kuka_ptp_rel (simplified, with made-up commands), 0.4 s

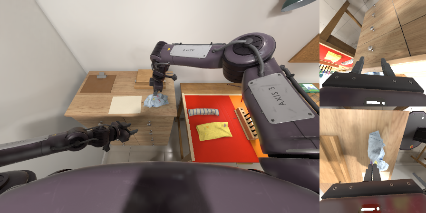R joints 100 1 -119 61 -59 28 60, 574 31 990, -2 17 -98, -99 -10 0, 2. L joints 47 81 -95 133 -9 -28 66, 371 163 915, 49 -40 -77, 64 77 0, 50. Torso joints 810. Base. Head 0 56. Camera 127 2 1508, 56 0 -83, 0 -100 0

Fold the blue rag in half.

R: PTP_REL {A1 2.17, A2 4.58, A3 3.33, A4 7.56, A5 -1.51, A6 -2.79, A7 3.94}
R: GRIP(1.7)
